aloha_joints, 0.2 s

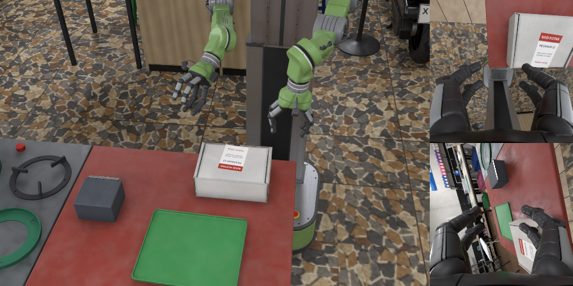R joints -14 -58 43 116 -22 -63 -118, 432 -243 214, 80 -32 -50, -47 19 -86, 69, tips 18 -43 147, 18 43 147, -18 42 147, -18 -42 147. L joints -11 -20 84 49 129 144 -129, 480 92 210, 1 -10 -99, 8 -99 10, 70, tips 18 43 147, 18 -43 146, -18 -43 147, -18 44 147. Torso joints 841. Base. Camera 1608 171 1179, -71 -20 -68, -23 97 -4
[-0.196, -0.351, 1.458, 0.860, 2.259, 2.506, -2.244, 0.55, 0.018, 0.043, 0.147, 0.018, -0.043, 0.146, -0.018, -0.043, 0.147, -0.018, 0.044, 0.147, -0.238, -1.018, 0.753, 2.030, -0.380, -1.096, -2.059, 0.55, 0.018, -0.043, 0.147, 0.018, 0.043, 0.147, -0.018, 0.042, 0.147, -0.018, -0.042, 0.147, 0.841, 0.000, 0.000, 0.000]

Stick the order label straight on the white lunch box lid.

done
